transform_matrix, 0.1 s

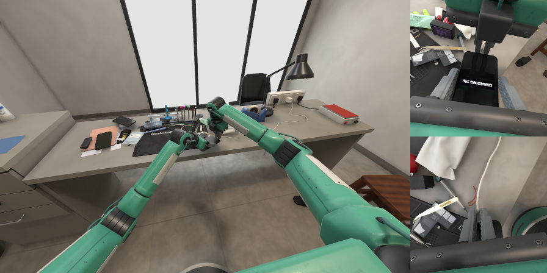R 735 -218 59, 9 -13 -99, -85 -53 0, 8. L 691 -147 69, 44 -68 -58, -84 -54 0, 71. Camera 140 -18 566, 76 -15 -63, -20 -98 0
right matrix: 0.523 -0.848 0.087 0.735 -0.837 -0.530 -0.132 -0.218 0.158 -0.003 -0.987 0.059; gripper: 0.008
left matrix: 0.314 -0.839 0.443 0.691 -0.490 -0.543 -0.682 -0.147 0.813 -0.003 -0.582 0.069; gripper: 0.071

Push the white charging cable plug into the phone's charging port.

right matrix: 0.524 -0.847 0.085 0.734 -0.837 -0.531 -0.131 -0.217 0.156 -0.003 -0.988 0.059; gripper: 0.025
left matrix: 0.315 -0.839 0.444 0.691 -0.491 -0.544 -0.681 -0.146 0.813 -0.003 -0.583 0.069; gripper: 0.055
